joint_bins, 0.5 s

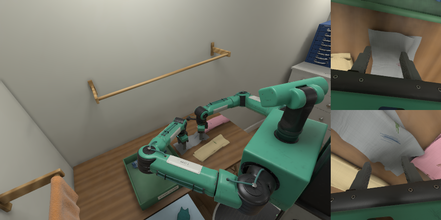R joints 70 34 -77 110 74 -97 39, 525 -111 829, 2 0 -100, 57 -82 1, 60. L joints 95 23 -107 98 92 -73 -34, 573 50 829, 2 -1 -100, 95 -31 2, 57. Torso joints 549. Base. Camera 29 605 1730, 61 -52 -60, -71 -69 -13

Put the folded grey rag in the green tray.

129 132 121 132 125 133 66 140 126 126 127 131 122 131 134 133 128 128 128 128
